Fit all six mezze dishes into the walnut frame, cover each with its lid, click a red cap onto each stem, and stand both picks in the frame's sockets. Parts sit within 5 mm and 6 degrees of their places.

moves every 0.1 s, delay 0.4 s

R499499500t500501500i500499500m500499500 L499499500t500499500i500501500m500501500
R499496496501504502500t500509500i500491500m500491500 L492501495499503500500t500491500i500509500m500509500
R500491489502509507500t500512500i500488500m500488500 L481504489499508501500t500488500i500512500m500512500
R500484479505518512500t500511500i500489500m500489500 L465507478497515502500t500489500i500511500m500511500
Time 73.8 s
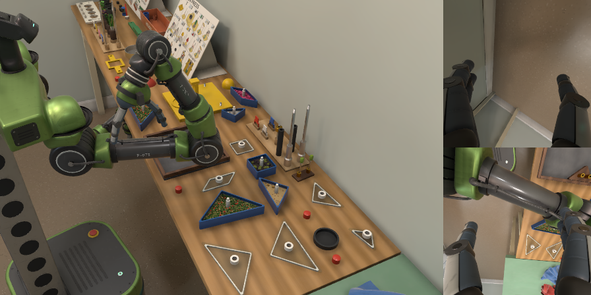C537 R445669491500600500580500560126t500425646i512574647m488574647e489693506 L401826690526588540426545449126t500575645i512426647m488426647e349775607

R501477470508526517500t500510499i500490499m500490499 L452508468496521504500t500489500i500511500m500511500
R501471464511532520500t500511500i500489500m500489500 L444508458494525505500t500489500i500511500m500511500
R502468460514535521500t500511500i500489500m500489500 L440507453494526505500t500489500i500511500m500511500
R502467457516536519500t500512500i500488500m500488500 L441504450493526505500t500489500i500511500m500511500
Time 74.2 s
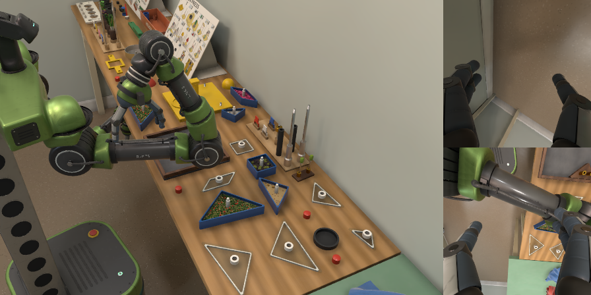C537 R445667489495600501584504555112t500435646i512564647m488564647e490693502 L398827688527588538423544453113t500566646i512436647m488436647e347776605

R501467454518537517500t500511500i500489500m500489500 L442501448493525506500t500489500i500511500m500511500
R500468450519537515500t500511500i500489500m500489500 L445497447492524506500t500489500i500511500m500511500
R498469447520537513500t500511500i500488500m500488500 L448495447491522506500t500489500i500512500m500512500
R495470445520537511500t500512500i500488500m500488500 L456494453492519505500t500489500i500512500m500512500
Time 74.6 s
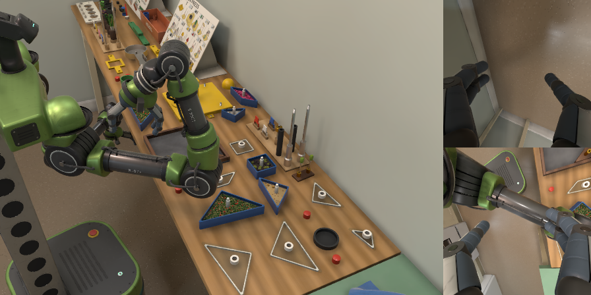C537 R446656476474594524596522517083t500449646i512550647m488550647e485693462 L376830671532592521410537478085t500551646i512450647m488450647e334781588

R492472445519536508500t500512500i500488500m500488500 L466494462494515505500t500488500i500512500m500512500
R490477451517531506500t500512500i500488500m500488500 L479496476496509503500t500488500i500512500m500512500
R490483462513523503500t500504499i500496499m500496499 L489498488t500496499i500503499m500503499
R493489476508515502500t500513496i500489497m500489497 Lt500487496i500510497m500510497
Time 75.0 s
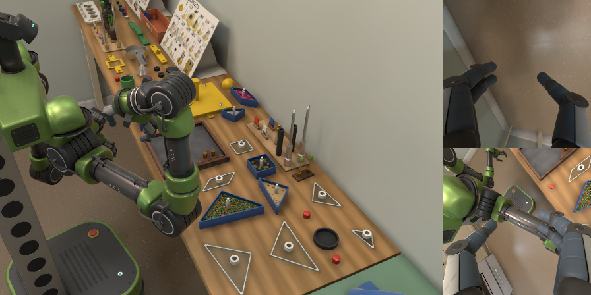C537 R446646461475582552592537486060t500461646i512538647m488538647e473692437 L360829655530595506405530498061t500540646i512461647m488461647e328781575

Rt500504499i500497499m500497499 Lt500496499i500503499m500503499
Rt500511497i500491498m500491498 Lt500488497i500509498m500509498
Rt500497502i500503502m500503502 Lt500502502i500500502m500500502
Rt500503500i500497500m500497500 Lt500496499i500503500m500503500
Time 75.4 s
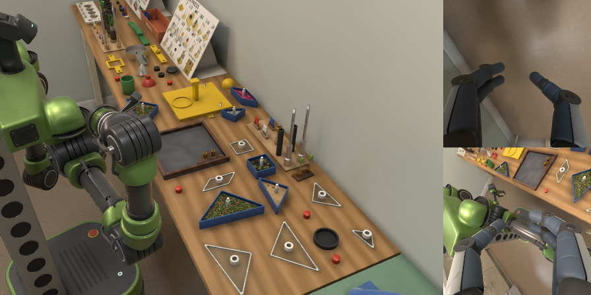C537 R444638444493567574579548463036t500473645i512526646m488526646e449692414 L353828646527596499404527507038t500528645i512473646m488473646e325780566

Rt500495502i500503501m500503501 Lt500505502i500497501m500497501
hold
Li500498501m500498501
R498499501
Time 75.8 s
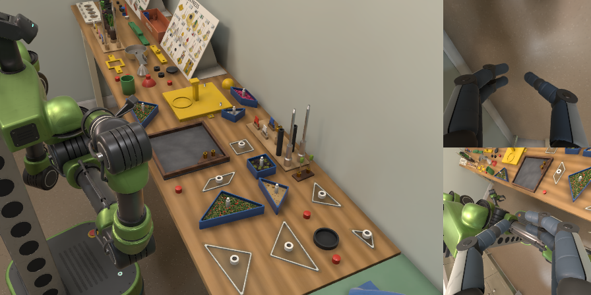C537 R444638443495567574578549462026t500479644i512522646m488522646e448692413 L353828646527596498404527507026t500521644i512478646m488478646e325780566

hold
hold
R498499501
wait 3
R499497500 L500497500
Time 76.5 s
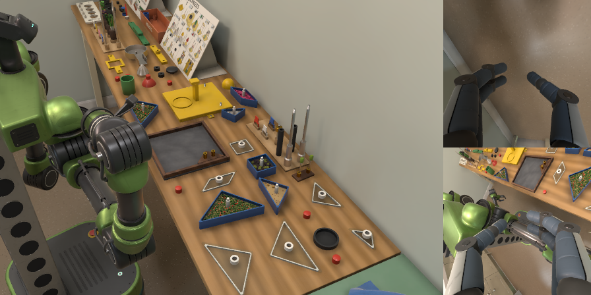C537 R443637443495567574578549462031t500475645i512523646m488523646e448692413 L353828646527596498404527507032t500525645i512476647m488476647e325780566

R499492500e500493500 L500493500e500493500
R499486501e500487500 L500487500500501500500e500486500
R498480501e500481500 L499481501e500479500
R498475501e500477500 L499476500e500476500
R498470500e500472500 L499471500e500475501
R499468500e500470500 L499469500e500475501
R499471501e500472500 L500471500e500475501
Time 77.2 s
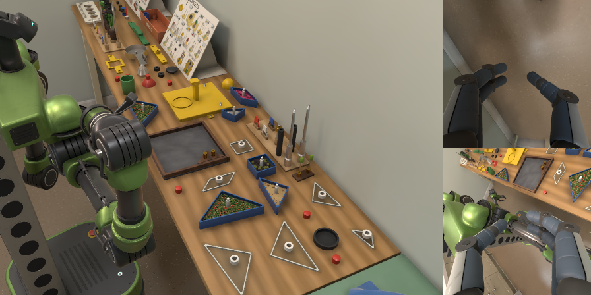C537 R444635443495567574578549462031t500475645i512523646m488523646e448689413 L353825646527596498404527507032t500525645i512476647m488476647e325778566

R499473501e500474500 L500473501e500475501
R499474501e500475500 L500474501e500475501
R499475500e500476500 L499476501e500475500
R499474500e500475500 L499475500e500475500
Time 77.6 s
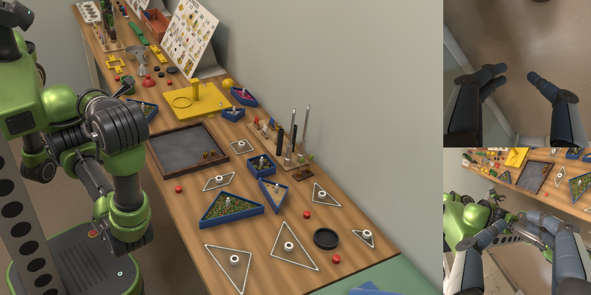C537 R443626443495567574578549462031t500475645i512523646m488523646e448680413 L353816646527596498404527507032t500525645i512476647m488476647e325770567

R498475500e500476500 L499476500e500475500
R498475501e500476500 L500476500e500475500
R498476501e500477500 L500477500e500475500
R499474501e500475500 L500475500e500475500
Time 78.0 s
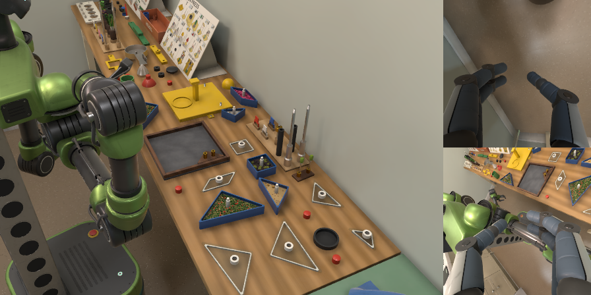C537 R443617443495567574578549462031t500475645i512523646m488523646e448671413 L353807647527596498404527507032t500525645i512476647m488476647e325761567

R499474501e500475500 L499475500e500475500
R499475501e500476500 L499475500e500475500
R499475501e500476500 L499475500e500475500
R499475500e500476500 L499476500e500475500
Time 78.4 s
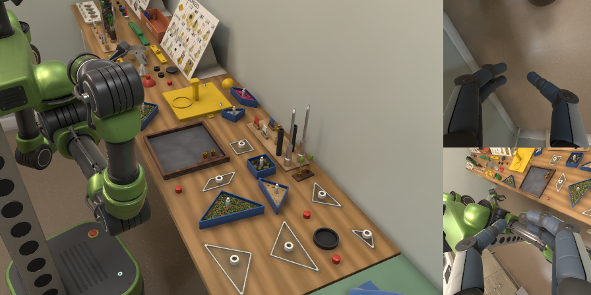C537 R443608443495567574578549462031t500475645i512523646m488523646e448663413 L353799646527596498404527507032t500525645i512476647m488476647e325753567

R498474500e500475500 L499475500e500475500
R498474500e500476500 L499476501e500475500
R498475501e500476500 L500475501e500475501
R499475501e500476500 L500475501e500475501
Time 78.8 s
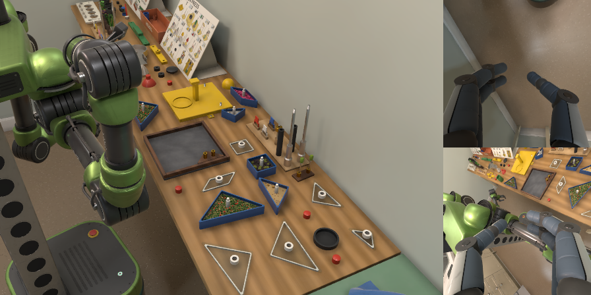C537 R444599443495567574578549462031t500475645i512523646m488523646e448652413 L353789646527596498404527507032t500525645i512476647m488476647e325742567

R499475501e500476500 L500475500e500475500
R499474501e500476500 L499476500e500475500
R498475501e500476500 L499476500e500475500
R498476501e500477500 L499477500e500475500
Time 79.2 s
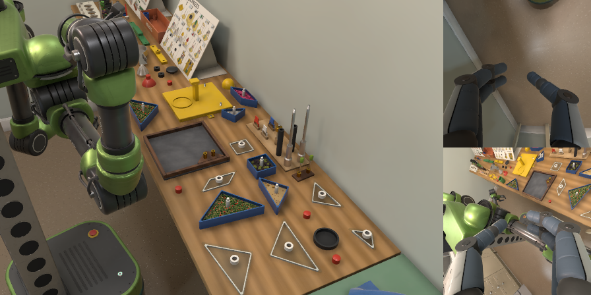C537 R443590443495567574578549462031t500475645i512523646m488523646e448643413 L353780647527596498404527507032t500525645i512476647m488476647e325733567

R498479500e500480500 L499480500e500475500
R499484500e500485500 L499485500e500478499
R499490500 L499491500e500485500
hold
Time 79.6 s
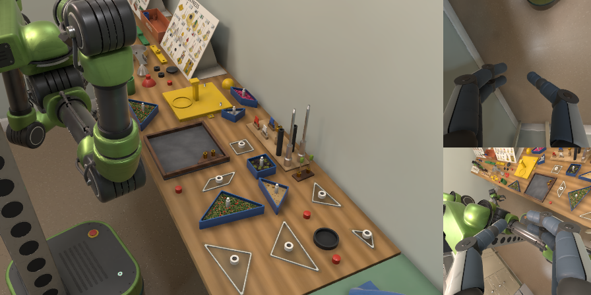C537 R444582443495567574578549462031t500475645i512523646m488523646e448637413 L353773646527596498404527507032t500525645i512476647m488476647e325727567

hold
hold
R498498501
R498496501 L499497501
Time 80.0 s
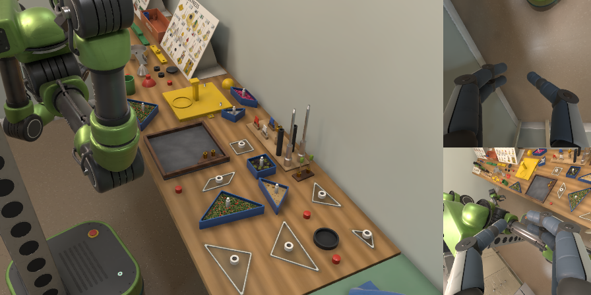C537 R444577443495567574578549462031t500475645i512523646m488523646e448631413 L353767646527596498404527507032t500525645i512476647m488476647e325719566

R498492501e500493500 L499493501e500493501
R498487501e500488500 L500487501e500487501
R498481501e500482500 L500481500e500480500
R498476501e500477500 L499476500e500477500
R499470500e500471500 L499471500e500475500
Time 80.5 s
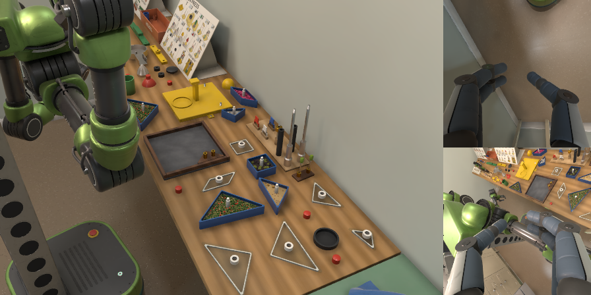C537 R444576443495567574578549462031t500475645i512523646m488523646e448630413 L353766646527596498404527508032t500525645i512476647m488476647e325718566

R499468500e500469500 L499469500e500474501
R499469501e500470500 L499470500e500474501
R498471501e500473500 L499472501e500474501
R498473501e500474500 L499473501e500474501
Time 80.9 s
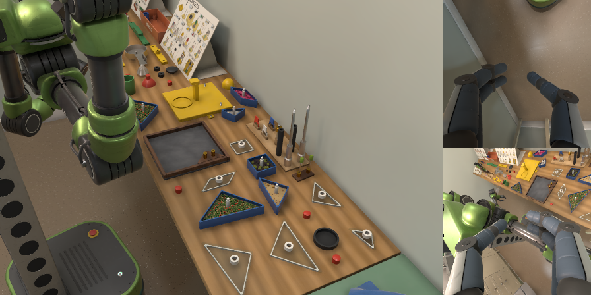C537 R443571443495567574578549462031t500475645i512523646m488523646e448625413 L353761646527596498404527508032t500525645i512476647m488476647e325713566

R498473501e500474500 L500474501e500474501
R498474501e500475500 L500475500e500474500
R499473501e500474500 L499474500e500474500
R499474500e500475500 L499475500e500474500
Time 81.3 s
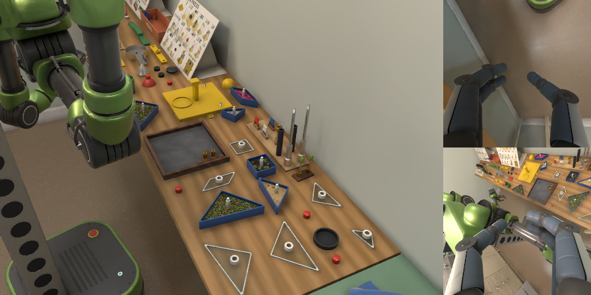C537 R444560443495567574578549462031t500475645i512523646m488523646e448614413 L353750646527596498404527507032t500525645i512476647m488476647e325704567

R499473500e500474500 L499474500e500474500
R498474501e500475500 L499475500e500474500
R498473501e500474500 L499474500e500474500
R498474501e500475500 L499475501e500474500
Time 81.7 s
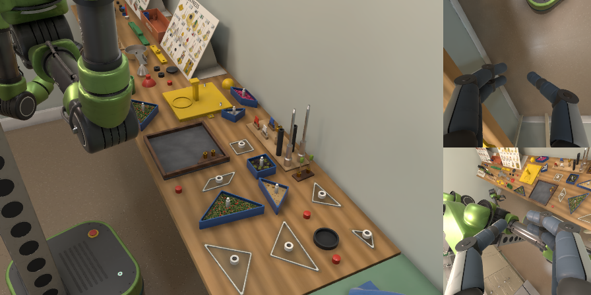C537 R444550443495567574578549462031t500475645i512523646m488523646e448603413 L353740646527596498404527507032t500525645i512476647m488476647e325693567

R498474501e500475500 L499474501e500474501
R498474501e500475500 L499474501e500474501
R498473501e500474500 L499474500e500474500
R498474500e500475500 L499475500e500474500
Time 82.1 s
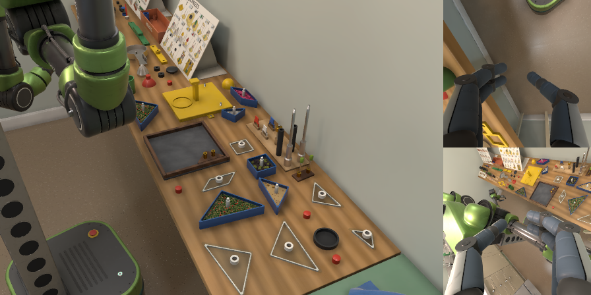C537 R444541443495567574578549462031t500475645i512523646m488523646e448594413 L353731646527596498404527507032t500525645i512476647m488476647e325684567

R499473500e500474500 L499474500e500474500
R499474501e500475500 L499474500e500474500
R499473501e500475500 L499474501e500474500
R498474501e500475500 L499475501e500474500
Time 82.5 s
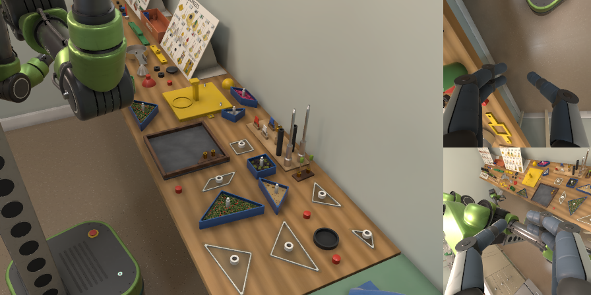C537 R443533443495567574578549462031t500475645i512523646m488523646e448588413 L353723646527596498404527507032t500525645i512476647m488476647e325678567

R498475501e500476500 L499476501e500474500
R498478501e500479500 L499478500e500474500
R498482501e500483500 L499483500e500476499
R498488501 L499489500e500483499
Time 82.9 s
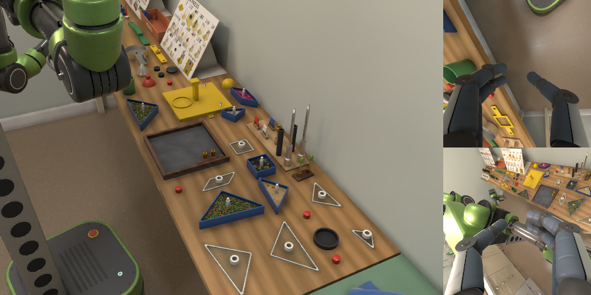C537 R444523443495567574578549462031t500475645i512523646m488523646e448576413 L353713646527596498404527507032t500525645i512476647m488476647e325666567

hold
hold
hold
R506509499505502504500t500501500
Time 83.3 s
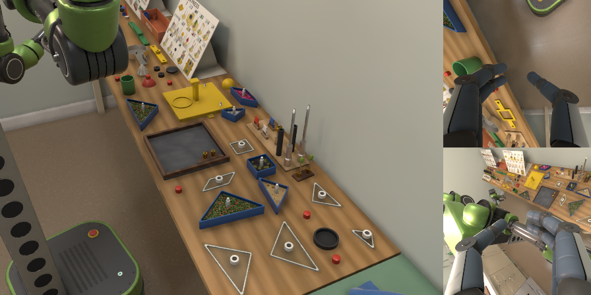C537 R444516443495567574578549462031t500475645i512523646m488523646e448570413 L353706646527596498404527508032t500525645i512476647m488476647e325658566

R513522498511505509500t500502499i500499500m500499500
R524540499518509517500t500508498i500495499m500495499
R532552501524511523500t500501500i500500501m500500501 L500499500
R538559506528512527500t500506498i500495499m500495499
